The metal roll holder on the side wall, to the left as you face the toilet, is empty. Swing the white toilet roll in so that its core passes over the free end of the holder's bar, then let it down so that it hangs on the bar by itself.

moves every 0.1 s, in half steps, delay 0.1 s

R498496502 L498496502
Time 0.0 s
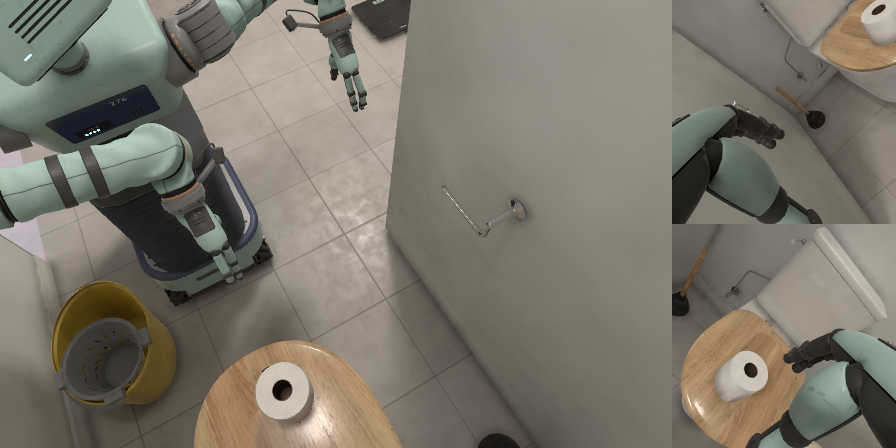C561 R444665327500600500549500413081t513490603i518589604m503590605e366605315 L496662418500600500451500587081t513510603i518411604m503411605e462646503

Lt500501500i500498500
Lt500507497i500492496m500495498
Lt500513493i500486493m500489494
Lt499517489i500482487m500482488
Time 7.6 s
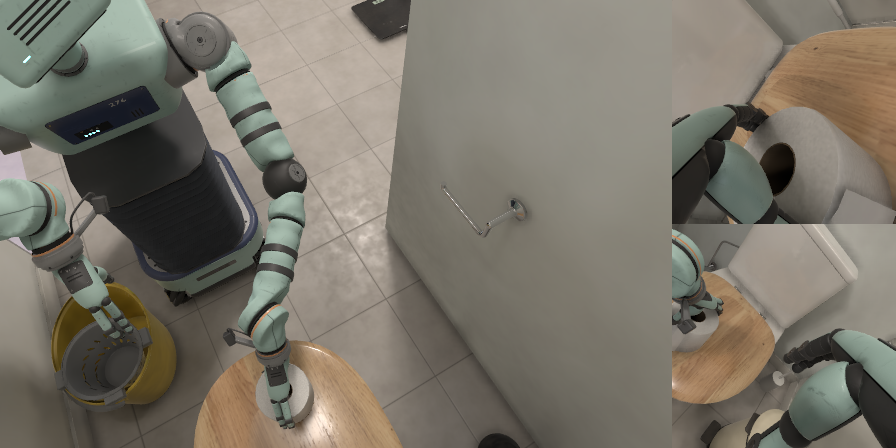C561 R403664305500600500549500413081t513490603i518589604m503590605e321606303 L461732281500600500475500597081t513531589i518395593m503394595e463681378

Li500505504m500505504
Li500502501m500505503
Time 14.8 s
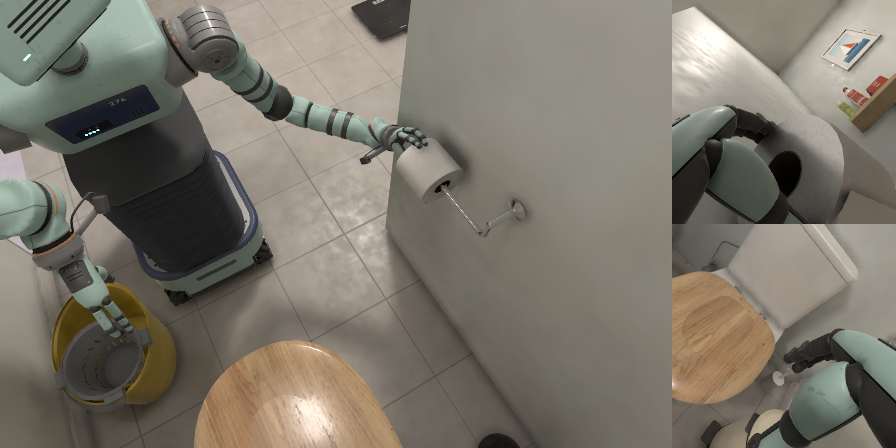C561 R403664305500600500549500413081t513490603i518589604m503590605e321606303 L536696399551497414502600497081t513514601i518413604m503412605e448710458

L518498466
L523496459502500500500t500494502
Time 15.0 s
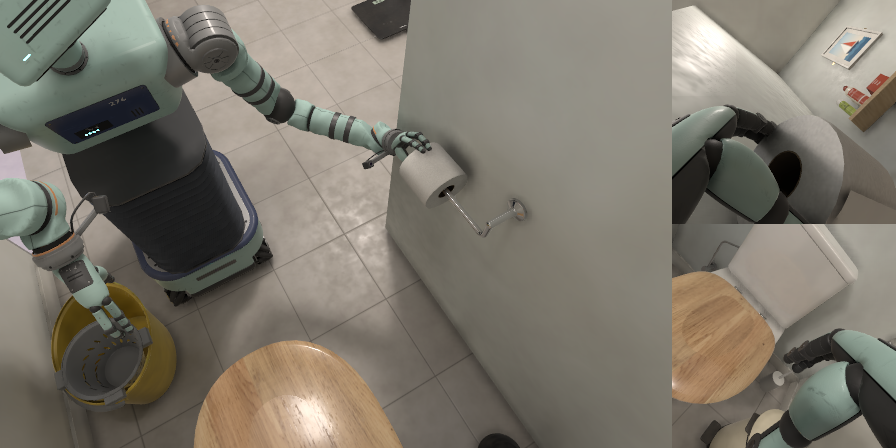C561 R403664305500600500549500413081t513490603i518589604m503590605e321606303 L538696395551496414502600497081t513514601i518413604m503412605e450710455

L528496450
L531498444
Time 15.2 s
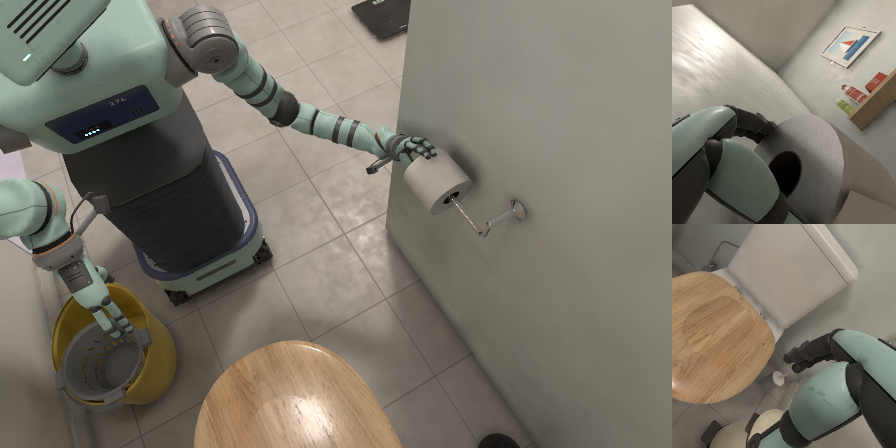C561 R403664305500600500549500413081t513490603i518589604m503590605e321606303 L540696391551496414502600497081t513514601i518413604m504412605e453710452

L531498444
L526498451
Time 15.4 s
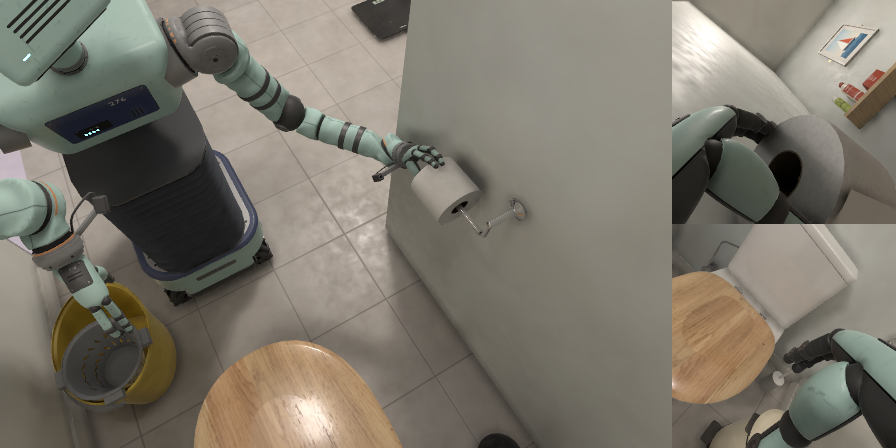C561 R403664305500600500549500413081t513490603i518589604m503590605e321606303 L544696385551496414502600497081t513514601i518412604m504412605e458709447

L522498461e525494457
L517500470
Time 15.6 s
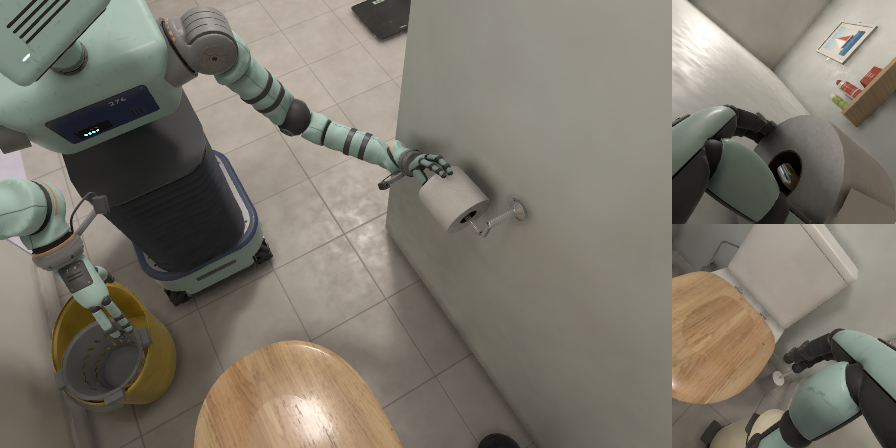C561 R403664305500600500549500413081t513490603i518589604m503590605e321606303 L547696379551497414502600497081t513513602i518412604m504412605e461708443

L511500480
L504502490
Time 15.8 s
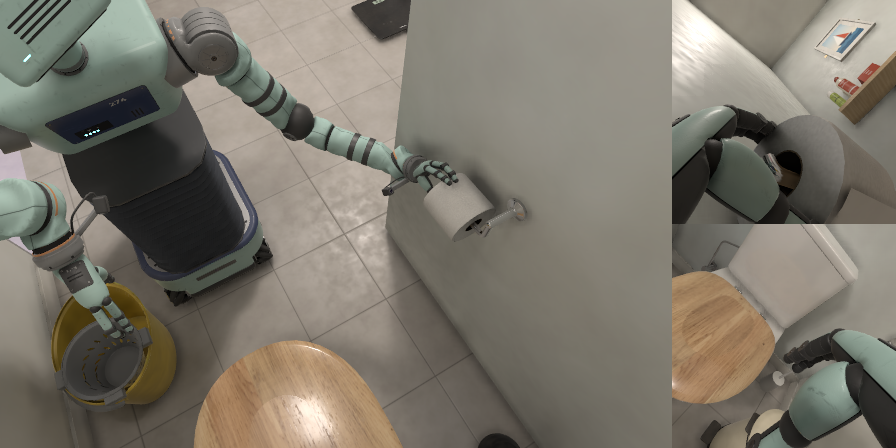C561 R403665305500600500549500413081t513490603i518589604m503590605e321606303 L549697375551497414501600498081t513513602i518412604m503412605e463708439

L498508498
L498514502
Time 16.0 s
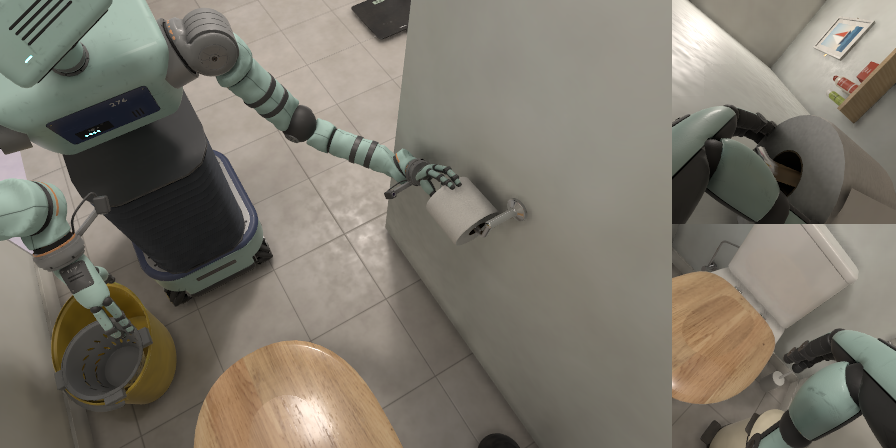C561 R403664305500600500549500413081t513490603i518589604m503590605e321606303 L550697374551497414501600498081t514513602i518412604m503412605e464707438

L498514502
Li499513503m500507501
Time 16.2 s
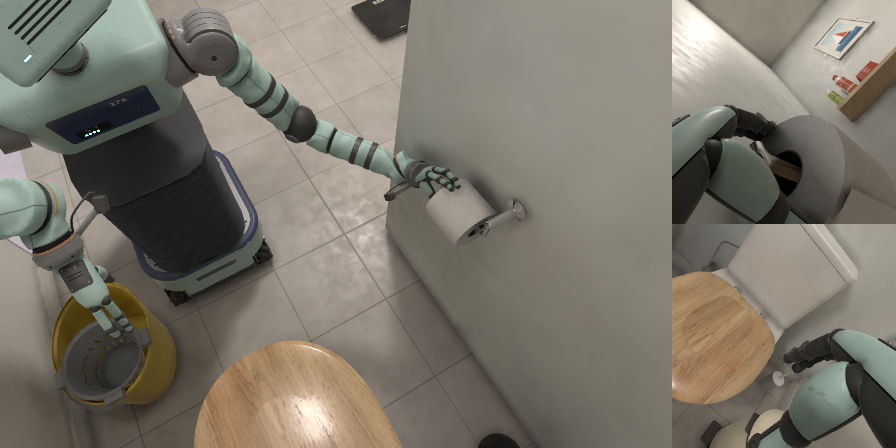C561 R403664305500600500549500413081t513490603i518589604m503590605e321606303 L550699374551497414501600497081t514513602i518412604m504412605e465707437

L498508500
Li499515503m500509501
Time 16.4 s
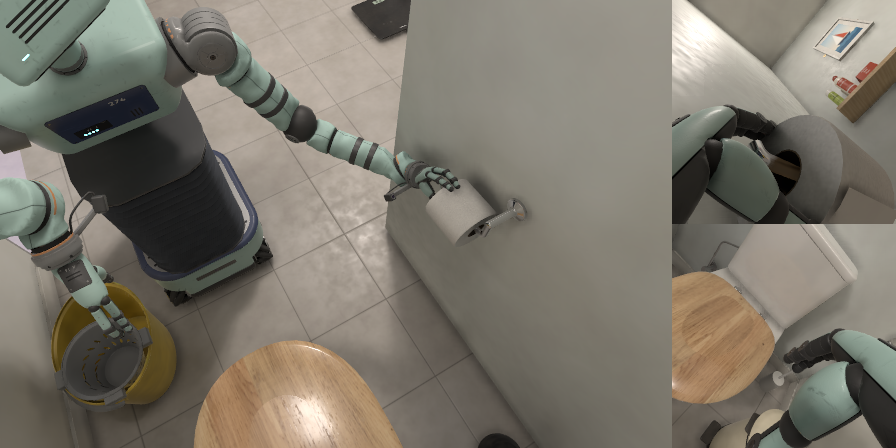C561 R402664305500600500549500413081t513490603i518589604m503590605e321606303 L550699374551497414502600497081t513512602i518411603m503411605e465707437

hold
Lt499497501i499512503m500507501
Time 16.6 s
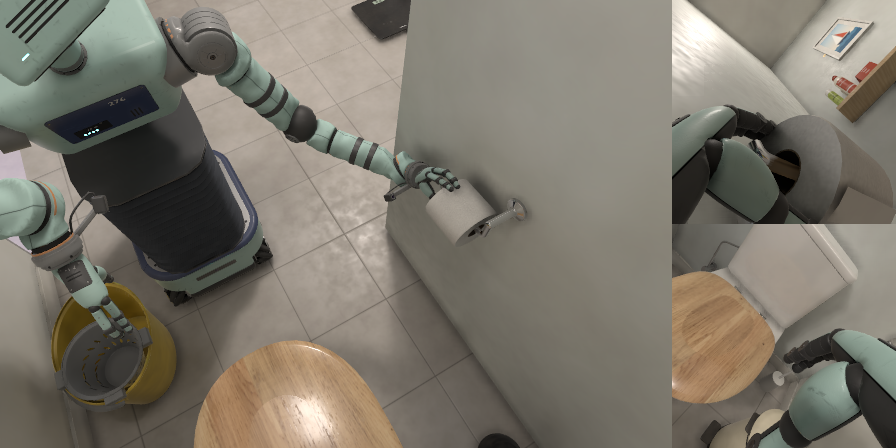C561 R402664305500600500549500413081t513490603i518589604m503590605e321606303 L550700374551497414502600498081t512511602i518411603m503410605e465707437

Lt499499500i500503501m500502500
Lt500501500i500499500m500499500
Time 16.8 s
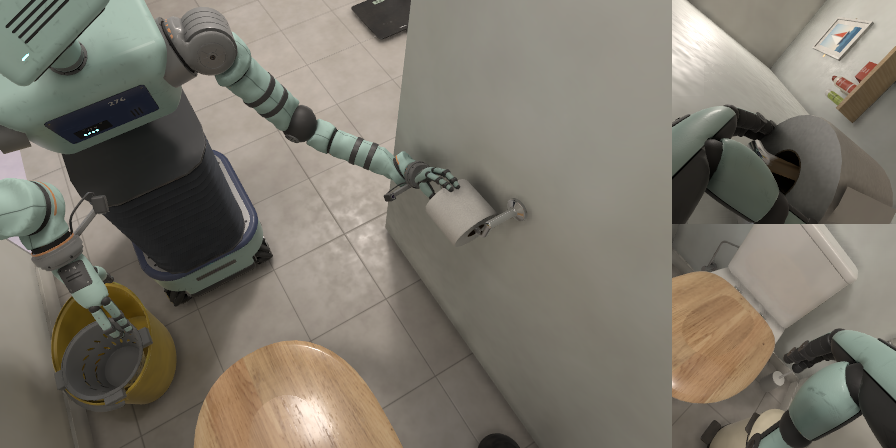C561 R402664305500600500549500413081t513490603i518589604m503590605e321606303 L550700374551497414502600498081t512511602i518411603m503410605e465707437

Lt501502499i500499499m500499499
Lt501503499i500500499m500499500
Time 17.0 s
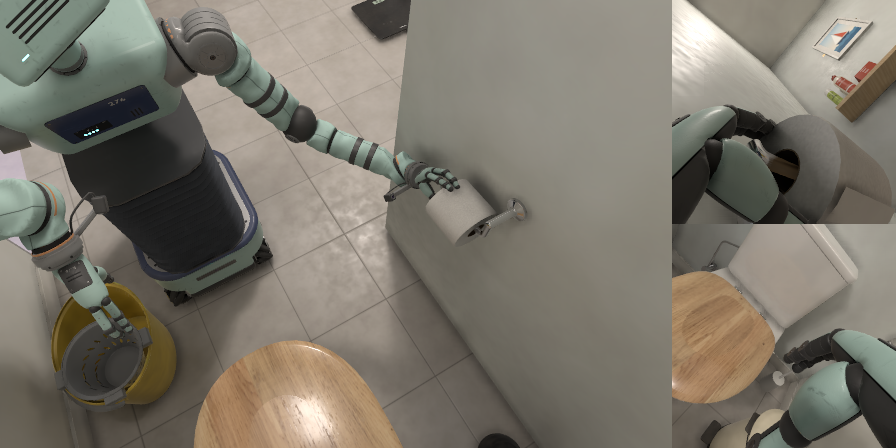C561 R402665305500600500549500413081t513490603i518589604m503590605e321606303 L550700374551497414501600498081t511511602i518408602m504408605e465707437

Lt501503499i500501500m500500499
Lt500505498i499497498m500495496
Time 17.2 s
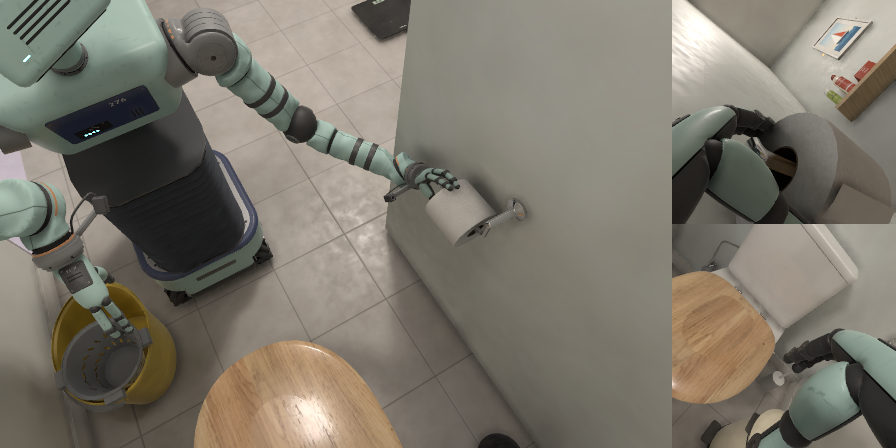C561 R403665305500600500549500413081t513490603i518589604m503590605e321606303 L550700374551498414501600498081t512513601i519406601m504406604e465707437

Lt502511494i499489493m500488490
Lt501513492i499485488m499484486
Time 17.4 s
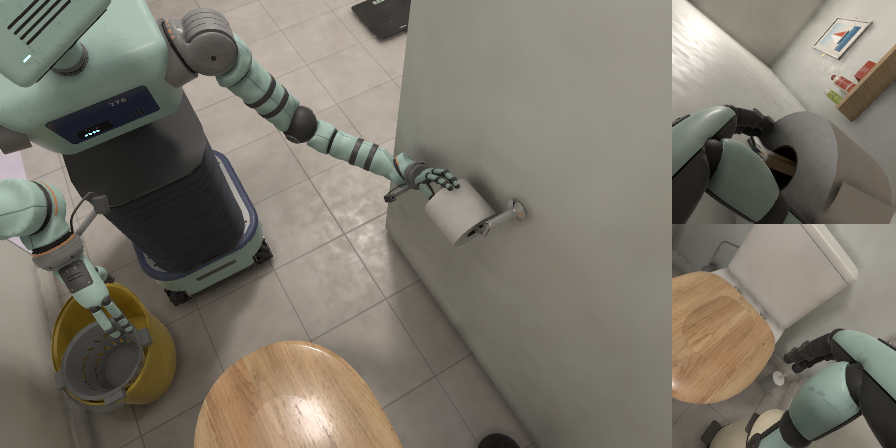C561 R403664305500600500549500413081t513490603i518589604m503590605e321606303 L550701374551497414501600498081t512515601i519404600m504404603e465707437

Lt500510493i499486488m500488490
Lt499506494i500495495m500495496
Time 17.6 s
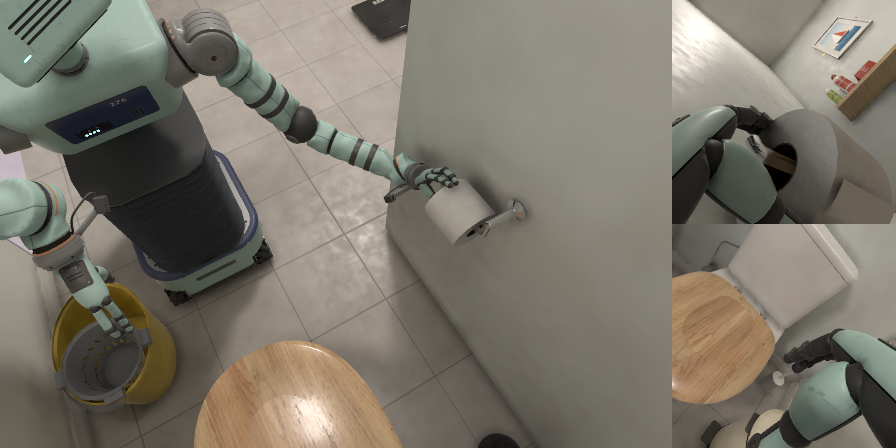C561 R403664305500600500549500413081t513490603i518589604m503590605e321606303 L550701374551497414501600498081t513523597i518396595m504395596e465707437

Lt500503497i500500501m500500501
L497496504t500502498
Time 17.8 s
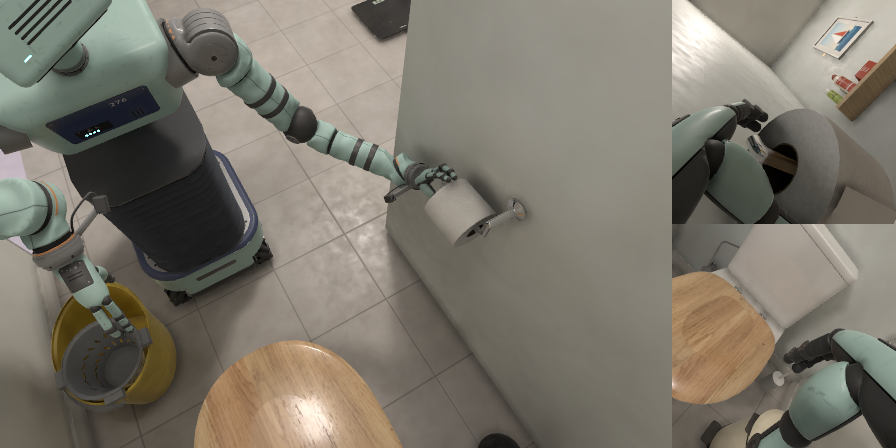C561 R403664305500600500549500413081t513490603i518589604m503590605e321606303 L550701374551497414501600498081t513528593i517389588m504390591e465707437

L492496511
L484496522i500501501
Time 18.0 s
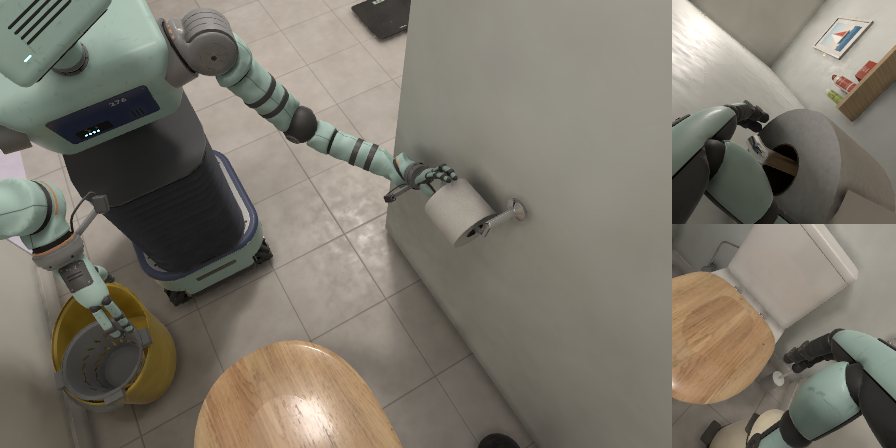C561 R403664305500600500549500413081t513490603i518589604m503590605e321606303 L550701374551497414501600498081t513529591i518391591m503391592e465707437

L474496536
L464496547
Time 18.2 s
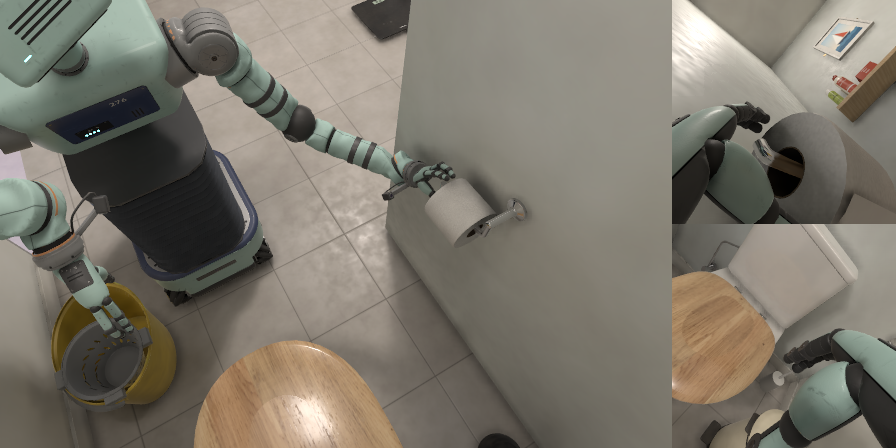C561 R403664305500600500549500413081t513490603i518589604m503590605e321606303 L549701376551497414501600498081t513530591i517391591m503391592e463708439

L451496553
L441496555
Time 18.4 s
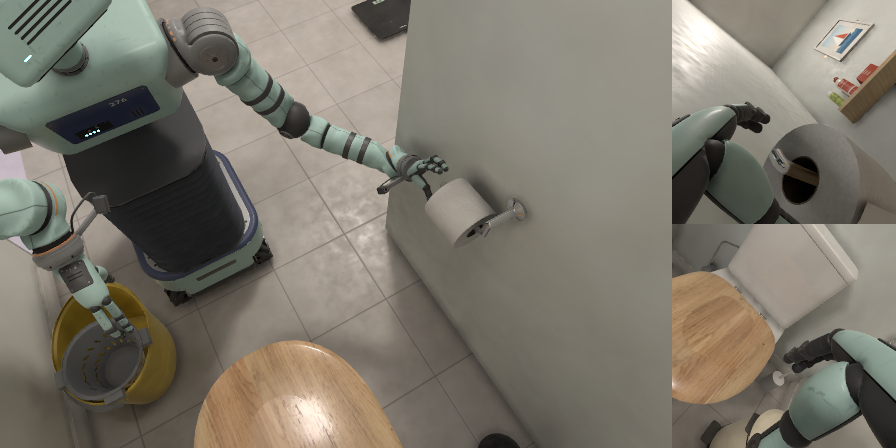C561 R403664305500600500549500413081t513490603i518589604m503590605e321606303 L545701381551498414501600498081t513530591i517392591m503391592e459709444

L440496547
L446496536
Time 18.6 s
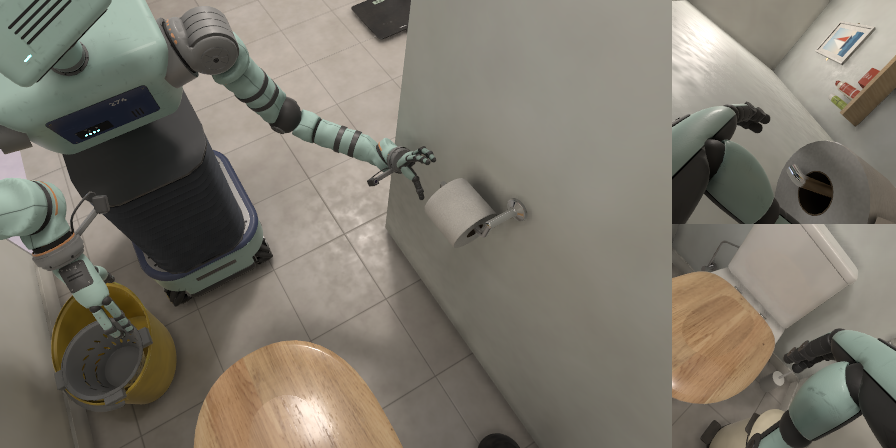C561 R403664305500600500549500413081t513490603i518589604m503590605e321606303 L539701387551498414501600498081t513530591i517392591m503391592e452711450

L460496524
L471496516
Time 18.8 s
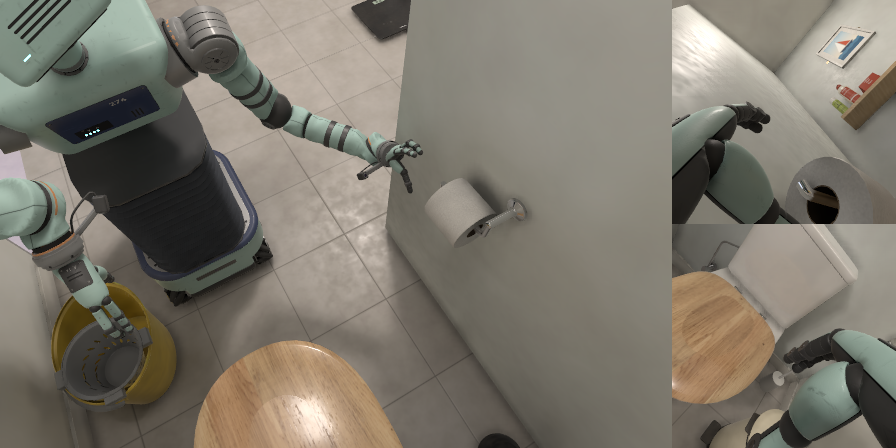C561 R403664305500600500549500413081t513490603i518589604m503590605e321606303 L533701392551498414501600498081t513530591i517392591m503391592e446712454

L485496508
hold
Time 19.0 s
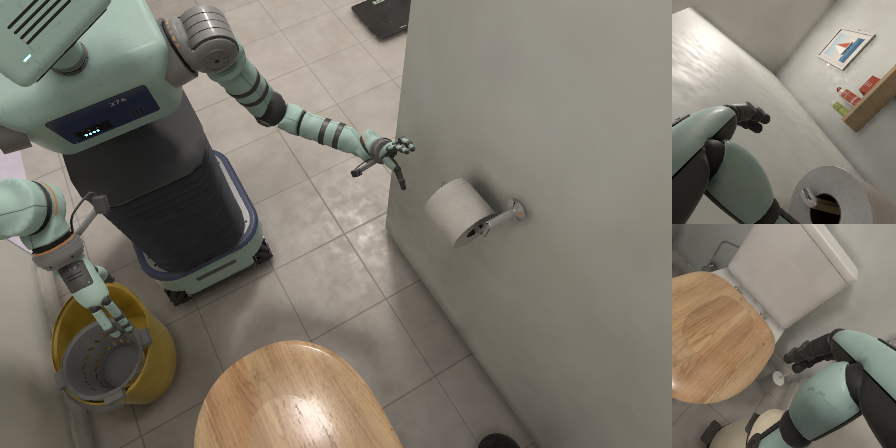C561 R403664305500600500549500413081t513490603i518589604m503590605e321606303 L529701393551498414501600498081t513530591i517392591m503391592e443712456

L498498500
hold
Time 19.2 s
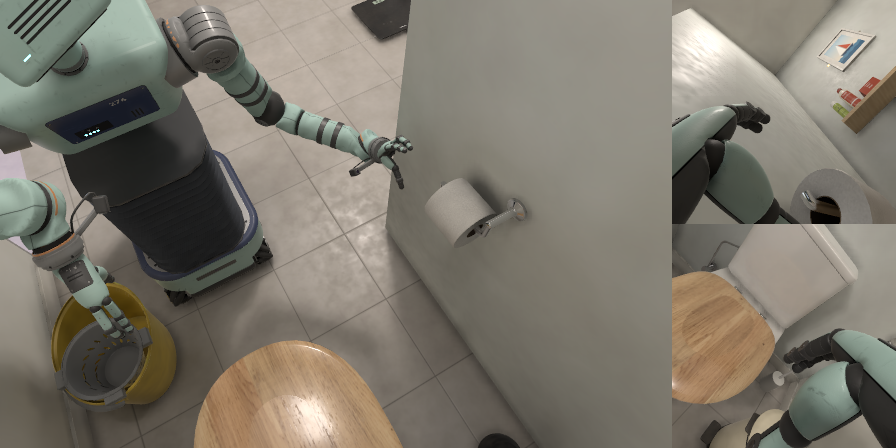C561 R403664305500600500549500413081t513490603i518589604m503590605e321606303 L529701394551497414501600498081t513530591i517392591m503391592e442712456

hold
hold
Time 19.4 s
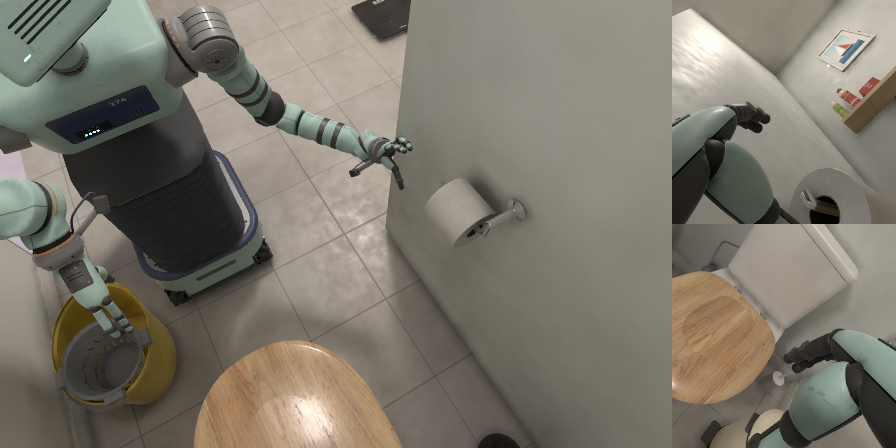C561 R403664305500600500549500413081t513490603i518589604m503590605e321606303 L529701393551497414501600498081t513530591i517392591m503391592e442712456

hold
hold
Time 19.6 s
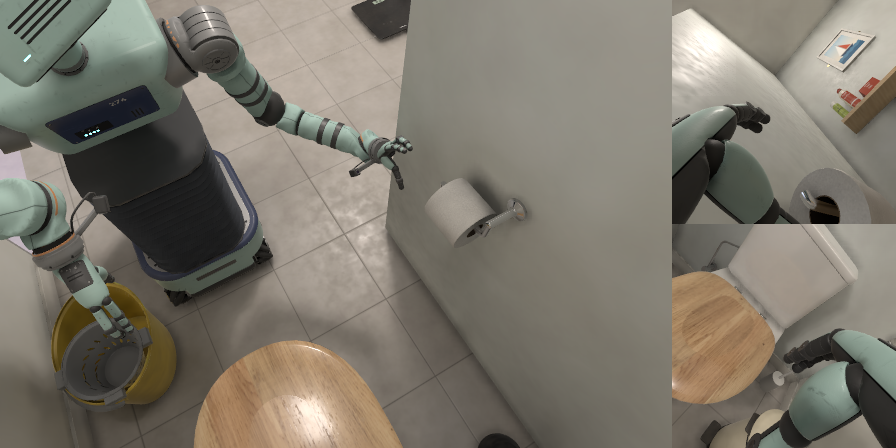C561 R403664305500600500549500413081t513490603i518589604m503590605e321606303 L529701393551497414501600498081t513530591i517392591m503391592e442712456

hold
hold
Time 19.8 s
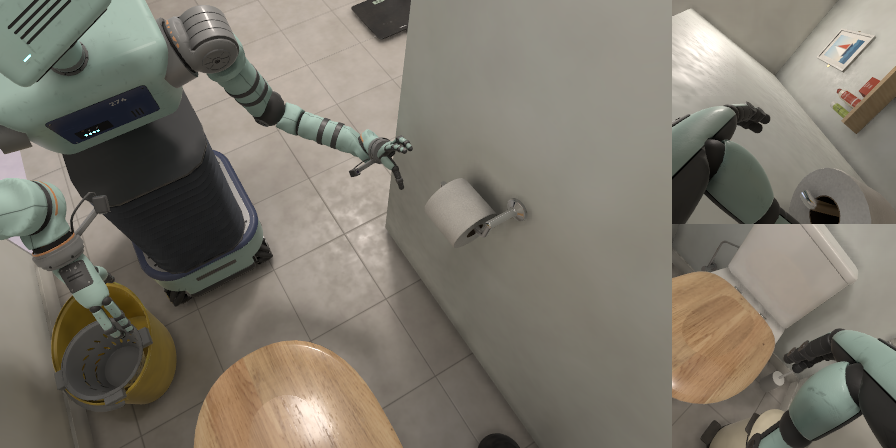C561 R403664305500600500549500413081t513490603i518589604m503590605e321606303 L529701393551497414501600498081t513530591i517392591m503391592e442712456

hold
hold
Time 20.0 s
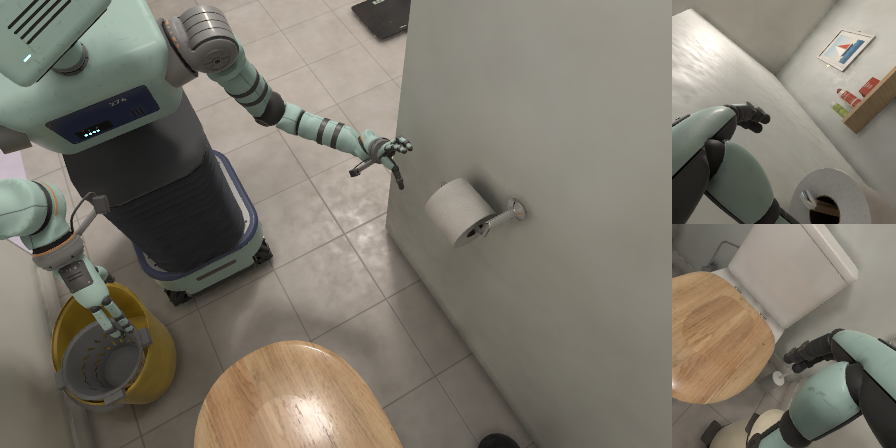C561 R403664305500600500549500413081t513490603i518589604m503590605e321606303 L529701393551497414501600498081t513530591i517392591m503391592e442712456

hold
hold
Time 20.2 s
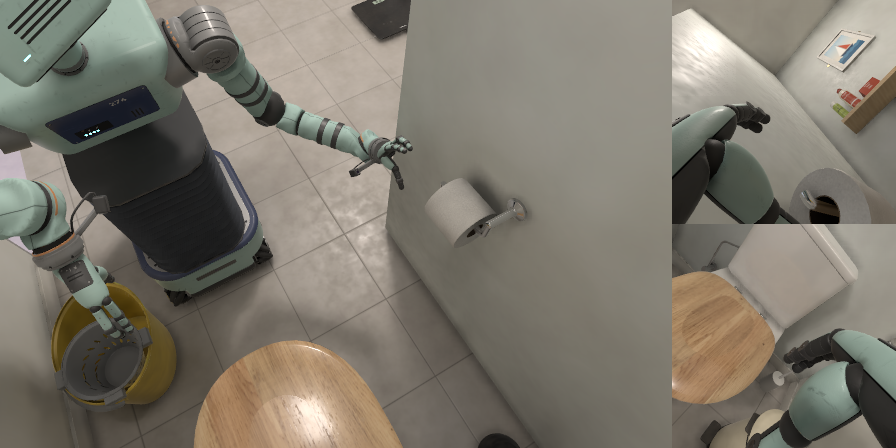C561 R403664305500600500549500413081t513490603i518589604m503590605e321606303 L529701393551497414501600498081t513530591i517392591m503391592e442712456

hold
hold
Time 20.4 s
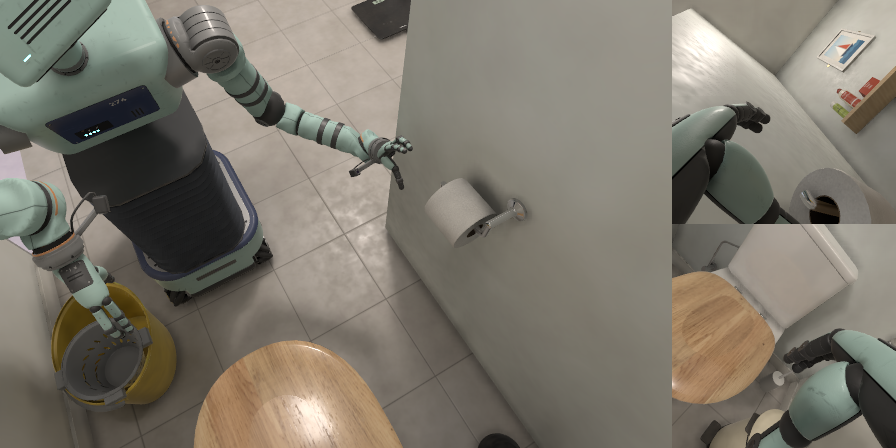C561 R403664305500600500549500413081t513490603i518589604m503590605e321606303 L529701393551497414501600498081t513530591i517392591m503391592e442712456

hold
hold
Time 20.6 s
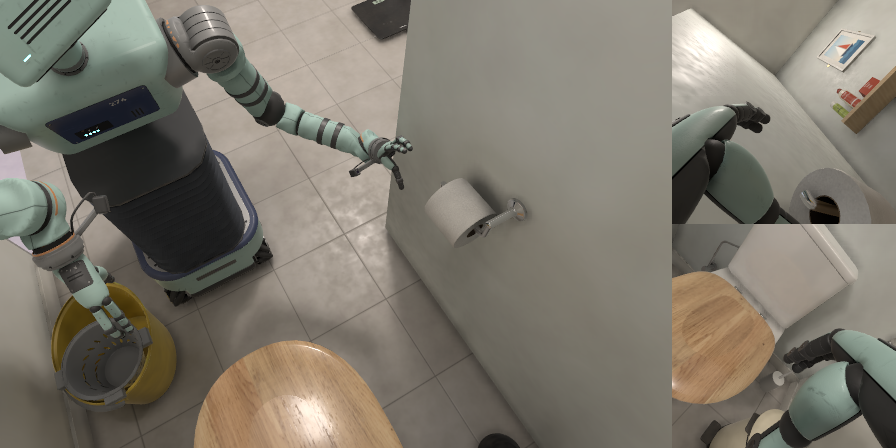C561 R403664305500600500549500413081t513490603i518589604m503590605e321606303 L529701393551497414501600498081t513530591i517392591m503391592e442712456

done
